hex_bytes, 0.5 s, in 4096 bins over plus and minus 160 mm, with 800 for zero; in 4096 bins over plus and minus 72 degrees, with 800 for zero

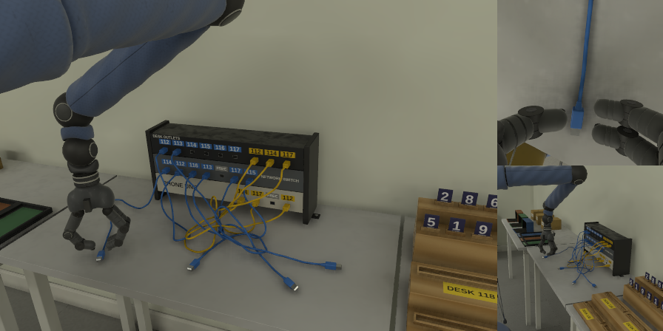R -404 600 901, 4 100 -6, 98 -3 18, 27, tips 0 -25 158, 15 24 160, -15 24 160. Base. Camera 624, -1 39 92, 100 4 0

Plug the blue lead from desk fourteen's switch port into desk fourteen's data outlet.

8077E7906800800800D32800800800800800800800800800800800800
